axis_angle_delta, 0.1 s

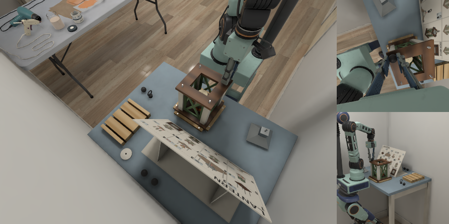R 262 108 220, 0 0 -100, 100 -2 0, 26. Base. Camera 692 203 698, -33 -33 -88, -63 78 -6

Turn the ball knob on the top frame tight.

position: 0.0 -0.1 0.0; rotation: -0.01 -0.01 1.00 28.6; gripper: 4.1
base: 0.0 0.0 0.0
